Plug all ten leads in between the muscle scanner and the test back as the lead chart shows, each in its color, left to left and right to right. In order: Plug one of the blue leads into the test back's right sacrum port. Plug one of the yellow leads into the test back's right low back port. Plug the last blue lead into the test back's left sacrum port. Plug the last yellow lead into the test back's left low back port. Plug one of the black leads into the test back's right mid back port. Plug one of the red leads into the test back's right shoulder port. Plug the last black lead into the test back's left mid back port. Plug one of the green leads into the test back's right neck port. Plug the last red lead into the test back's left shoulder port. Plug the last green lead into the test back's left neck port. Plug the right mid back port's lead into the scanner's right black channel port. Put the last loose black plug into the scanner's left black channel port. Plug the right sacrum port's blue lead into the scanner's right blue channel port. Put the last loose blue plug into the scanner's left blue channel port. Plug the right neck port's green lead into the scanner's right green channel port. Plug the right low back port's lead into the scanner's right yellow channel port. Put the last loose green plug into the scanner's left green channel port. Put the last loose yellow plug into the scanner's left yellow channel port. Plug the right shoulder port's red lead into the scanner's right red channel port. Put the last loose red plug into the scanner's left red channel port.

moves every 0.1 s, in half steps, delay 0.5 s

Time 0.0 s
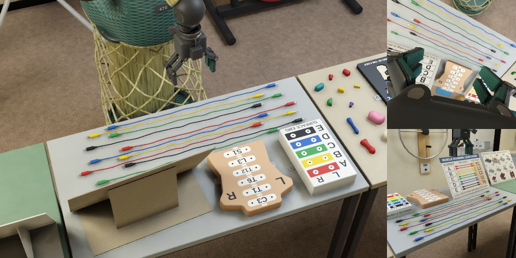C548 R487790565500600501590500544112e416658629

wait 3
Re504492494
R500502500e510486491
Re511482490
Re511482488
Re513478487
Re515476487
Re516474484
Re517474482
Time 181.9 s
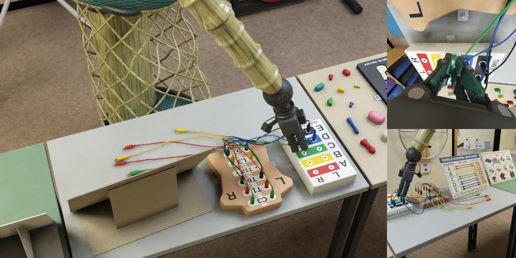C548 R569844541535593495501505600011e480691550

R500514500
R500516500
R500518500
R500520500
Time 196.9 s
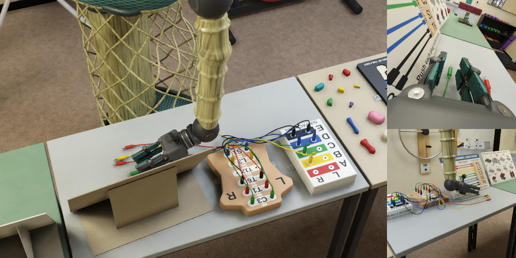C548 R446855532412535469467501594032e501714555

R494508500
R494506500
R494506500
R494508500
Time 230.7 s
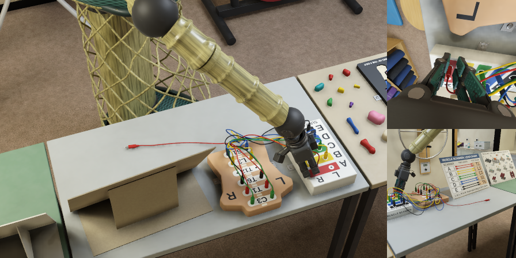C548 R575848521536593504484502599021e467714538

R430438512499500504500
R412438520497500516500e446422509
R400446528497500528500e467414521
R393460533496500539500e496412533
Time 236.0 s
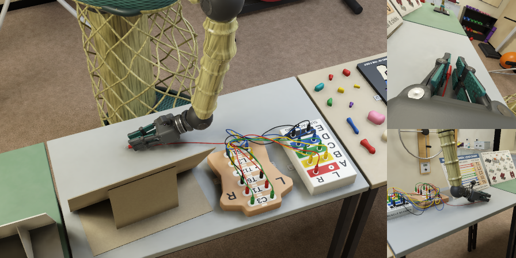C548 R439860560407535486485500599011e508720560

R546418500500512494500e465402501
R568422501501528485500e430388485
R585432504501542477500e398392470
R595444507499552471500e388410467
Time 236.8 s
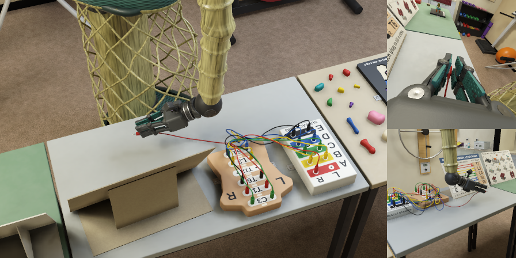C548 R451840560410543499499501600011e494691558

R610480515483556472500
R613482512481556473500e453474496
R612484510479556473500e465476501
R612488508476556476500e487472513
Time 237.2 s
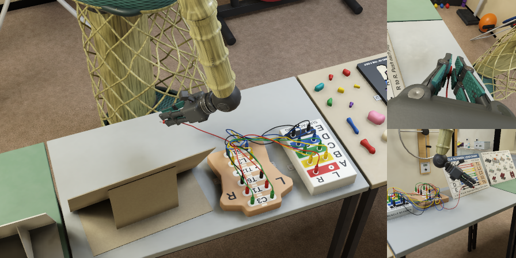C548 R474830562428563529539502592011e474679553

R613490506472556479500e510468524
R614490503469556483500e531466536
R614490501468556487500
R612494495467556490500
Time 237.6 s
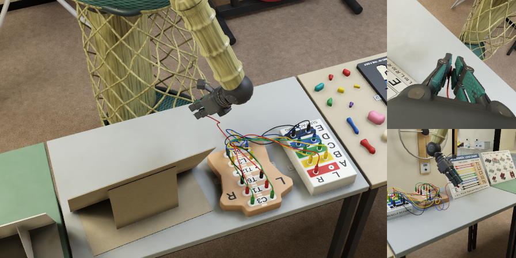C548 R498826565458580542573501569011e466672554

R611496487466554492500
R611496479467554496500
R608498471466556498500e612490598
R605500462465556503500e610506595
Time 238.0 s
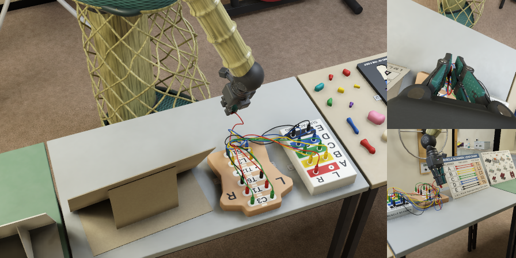C548 R522824565486593535594501533011e473665562

R601502455466554507500e609522591
R597506448468554510500e612540592
R595510442466554513500e619560602
R594512438468554517500
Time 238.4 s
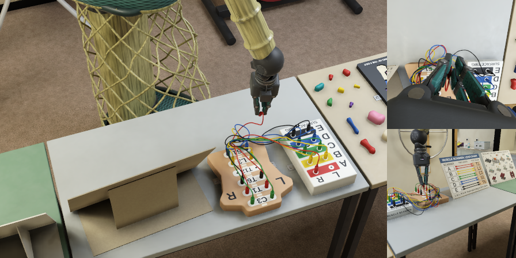C548 R546823562500599514600502492011e495660581

R590516435472554517500
R592526434478542516500
R592540433485528511500
R579554445491514505500
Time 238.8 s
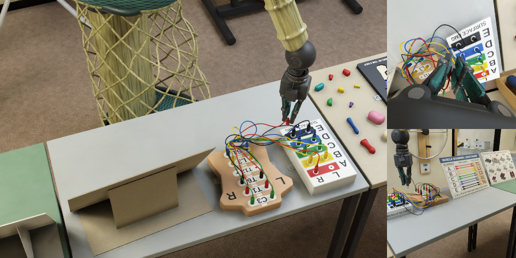C548 R567824551494599492588502453011e519669600

R560562464496504501500
R536556482
R518546492497500499500
R506528498
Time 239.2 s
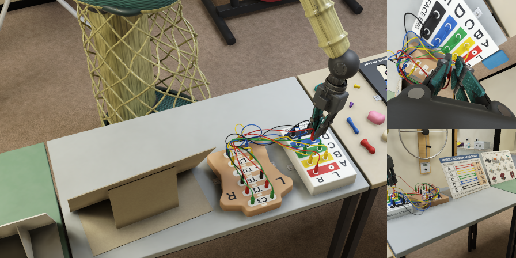C548 R587828537475595480566501425011e538695609

R502512499
hold
hold
hold
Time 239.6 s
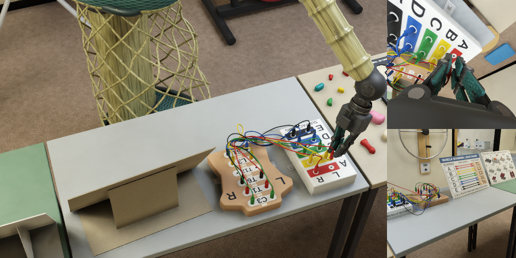C548 R598840530472594479563501422011e542713605

hold
hold
R501498502
R501488502
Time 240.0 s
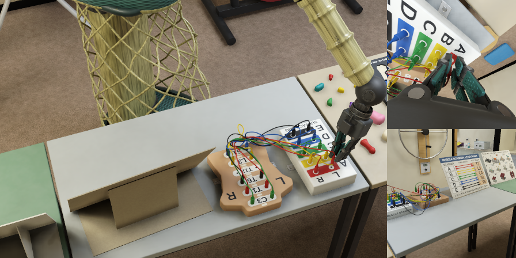C548 R599843530473594478563500422011e542715605

R500476500e493478498
R500464500
R500458500
R501460502
R499472503500500500500
R500484500
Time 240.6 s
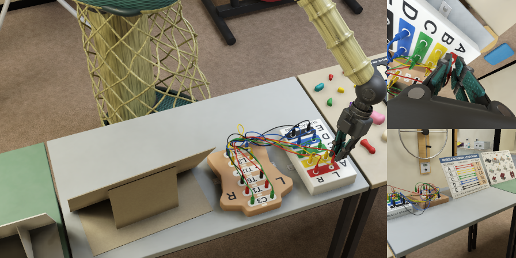C548 R599841530473594478563500422011e542712605

hold
hold
hold
hold
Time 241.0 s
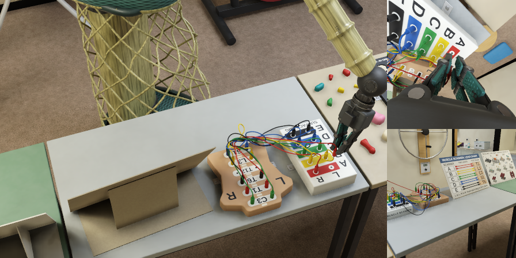C548 R599833530473594478563500422011e541706606

hold
hold
hold
hold
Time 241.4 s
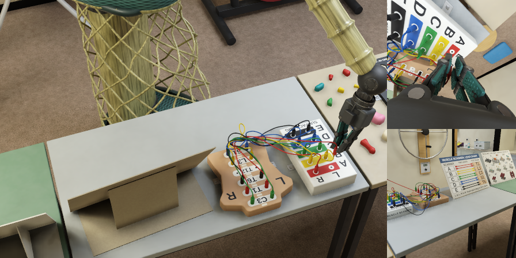C548 R599832530473594478563500422011e540706606

hold
R513502500
R523508499
R521520500
R512530498
R502536499
R496534499
R488528502
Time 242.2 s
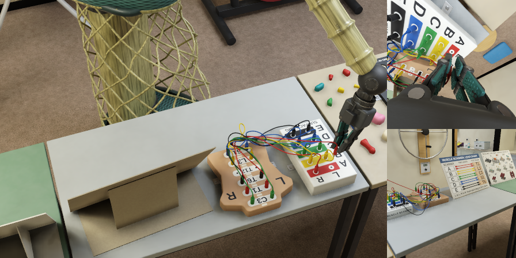C548 R601832530473594478563500422011e541709606

R482518504
R485510505
R489504504
R494502502
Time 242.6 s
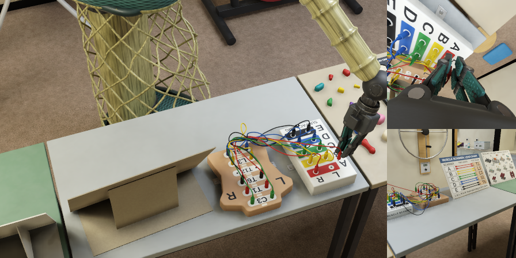C548 R602839530473594478563500422011e542715604

hold
R498500501
hold
hold
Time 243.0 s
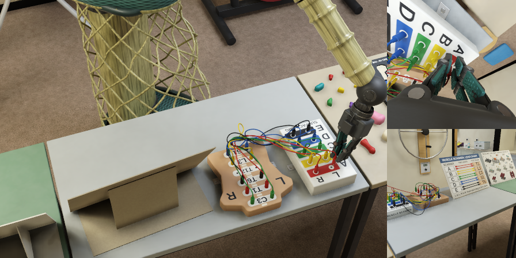C548 R599843530473594478563500422011e542715605

hold
hold
hold
hold
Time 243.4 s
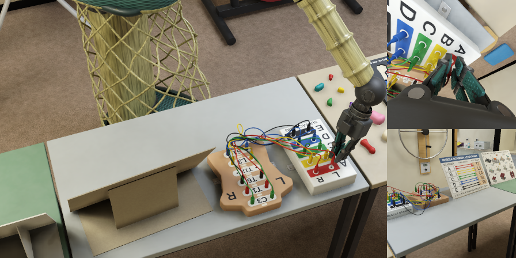C548 R599844530473594478563500422011e542714605

hold
R501500502
R503504501499500503500
R503508501
R500510500
R500508500
R498508501
R498510501
R500512500
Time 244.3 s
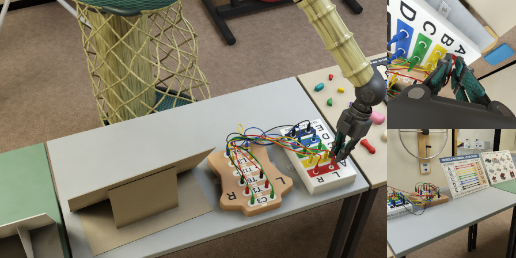C548 R599844530472593478563500422011e542716605

R500512500
R500514500
R500514500
R500516500
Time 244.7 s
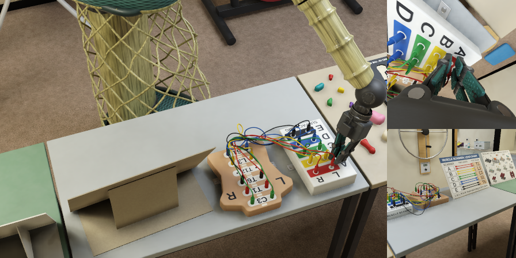C548 R599846530472593477563500422011e543717605

R500520500
R498520501
R500502500500500500500
R500502500502500499500
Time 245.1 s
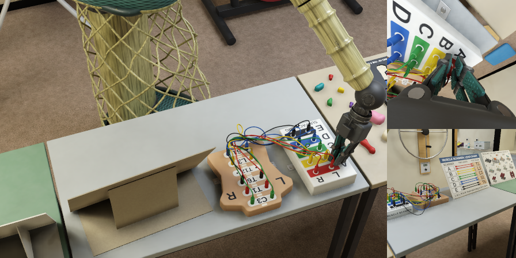C548 R599848530472593477563500422011e543720605

hold
hold
hold
hold
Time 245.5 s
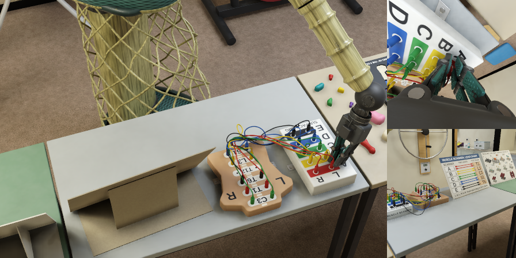C548 R599849530471593477563500422011e543721605

R500500500500500500500
hold
hold
hold
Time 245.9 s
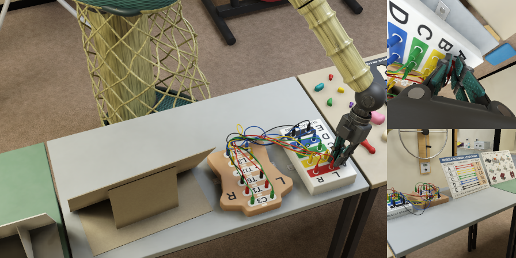C548 R599849530471593477563500422011e543720605

hold
R500500500500500500515
R500500500500500500509
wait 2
R504492505
R511474513501500497500
R516452522
R514430536
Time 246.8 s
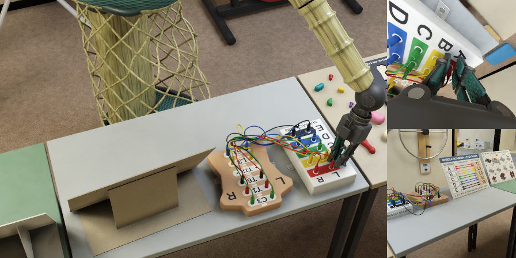C548 R599849530471593477563500422020e543720605

R507416548
R498406558
R484406562500500500540
R477408566
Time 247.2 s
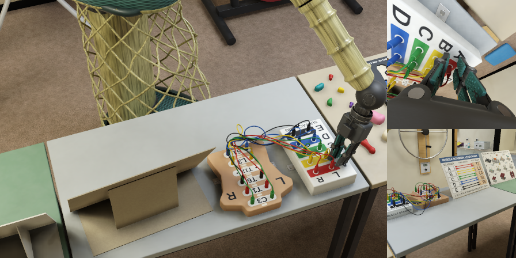C548 R600846532472593478563500422020e543716607

R471416572e478404555
R467428580503502501500e470406545
R464456577e470424531
R462502557e483460518
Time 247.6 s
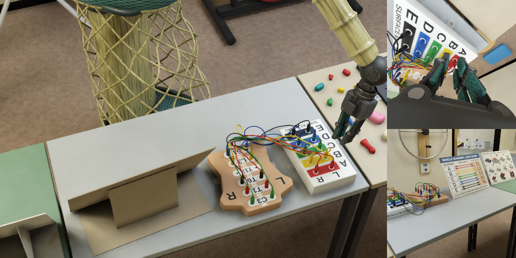C548 R601827542473594477563499422020e542696618

R464534531
R473538502
R482526491
R490510495
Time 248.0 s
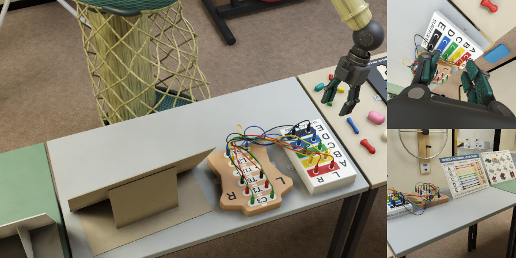C548 R595810559474594477563499422060e536676629

hold
hold
hold
hold
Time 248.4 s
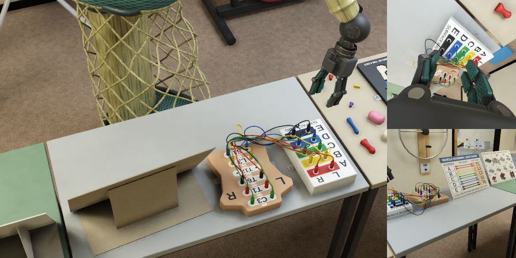C548 R588816564473594478563500422060e536676629

hold
hold
hold
R500500500
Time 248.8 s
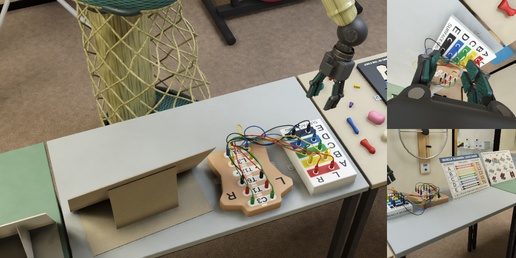C548 R587816563473594478563500422060e536676629

hold
hold
hold
hold
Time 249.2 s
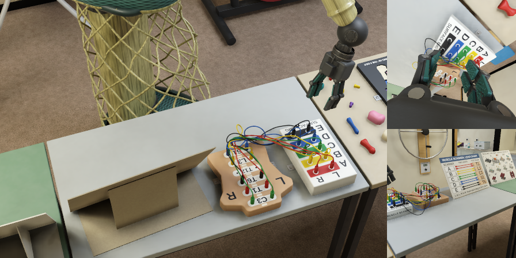C548 R587816563473594478563500422060e536676629

hold
hold
hold
hold
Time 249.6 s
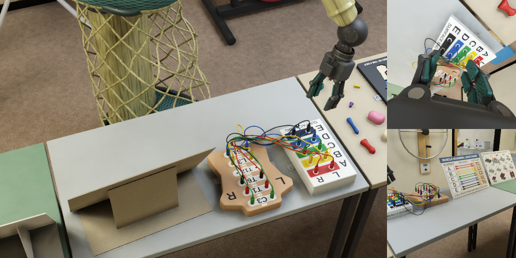C548 R587816563473594478563500422060e536676629

done
